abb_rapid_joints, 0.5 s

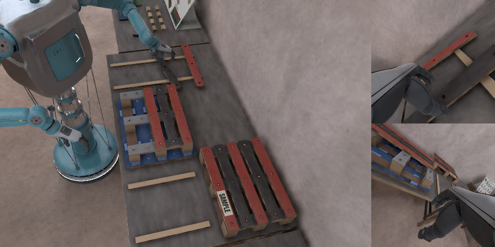R joints 32 76 -48 121 51 -48 33, 420 -320 147, 0 1 -100, 95 30 0, 70, tips 15 4 125, 21 89 126, 4 89 125. L joints 16 63 -37 108 20 -79 95, 407 455 60, 0 0 -100, -57 -82 0, 69, tips 15 -4 125, 21 -88 125, 4 -89 126. Torso joints 418. Base. Camera 1136 -771 1245, -26 57 -78, 88 47 5
T_ROB_R: MoveAbsJ [32.0,76.0,-48.1,120.9,51.0,-47.7,32.6], vmax, fine, tool0;
T_ROB_R: g_MoveTo 69.6;
T_ROB_R: Set_thumb [14.9,4.4,124.7];
T_ROB_R: Set_index [21.2,89.1,125.9];
T_ROB_R: Set_middle [3.9,88.9,125.5];
T_ROB_L: MoveAbsJ [15.7,63.3,-37.0,107.6,19.8,-79.4,95.3], vmax, fine, tool0;
T_ROB_L: g_MoveTo 69.2;
T_ROB_L: Set_thumb [15.5,-4.3,124.8];
T_ROB_L: Set_index [21.3,-88.4,125.5];
T_ROB_L: Set_middle [3.9,-88.6,125.6];
Set_torso [418.2];
Set_base [0.0,0.0,0.0];

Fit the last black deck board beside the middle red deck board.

T_ROB_R: g_MoveTo 69.5;
T_ROB_R: Set_thumb [15.0,4.5,124.8];
T_ROB_R: Set_index [21.1,89.4,125.9];
T_ROB_R: Set_middle [3.9,89.1,125.5];
T_ROB_L: MoveAbsJ [14.3,60.8,-38.4,103.9,16.6,-75.7,95.4], vmax, fine, tool0;
T_ROB_L: g_MoveTo 53.4;
T_ROB_L: Set_thumb [15.5,-12.8,124.8];
T_ROB_L: Set_index [21.3,-78.2,125.5];
T_ROB_L: Set_middle [3.9,-78.3,125.6];
Set_base [0.1,-0.1,0.0];
